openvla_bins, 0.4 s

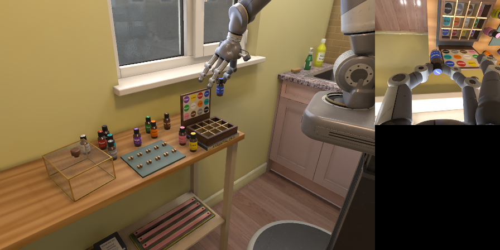R 151 -206 1102, -21 80 56, -78 21 -59, 15, tips 0 -21 175, 30 95 176, 0 17 177, -30 95 176. Base. Camera 543, -1 -89 -45

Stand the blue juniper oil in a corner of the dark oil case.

115 187 117 128 128 128 0 128 128 128 128 128 128 128 128 128 128 128 128 128 128 128
